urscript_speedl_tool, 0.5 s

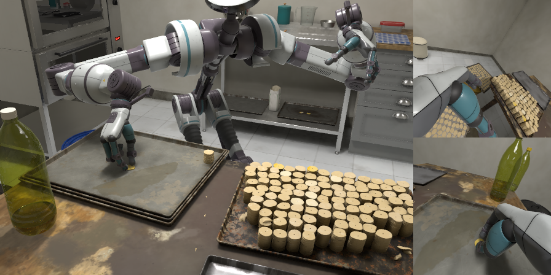R -246 602 1022, 28 94 -18, -52 -1 -85, 3, tips 21 41 153, 24 75 155, 9 55 93. L 484 379 1268, -59 58 -56, -78 -23 58, 119, tips 21 13 152, 30 -130 154, 6 -130 154. Camera 633, 0 45 89, 100 0 0

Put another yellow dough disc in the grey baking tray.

speedl(in_tool([0.033, -0.007, -0.044, -0.03, 0.03, -0.04]), a=5) # right
rq_move(246) # right
set_thumb([0.000, 0.002, 0.000]) # right
set_index([0.000, 0.000, 0.000]) # right
set_middle([0.000, 0.000, 0.000]) # right
speedl(in_tool([0.000, 0.000, 0.000, 0.00, 0.00, 0.00]), a=5) # left
rq_move(0) # left
set_thumb([0.000, 0.000, 0.000]) # left
set_index([0.000, 0.000, 0.000]) # left
set_middle([0.000, 0.000, 0.000]) # left
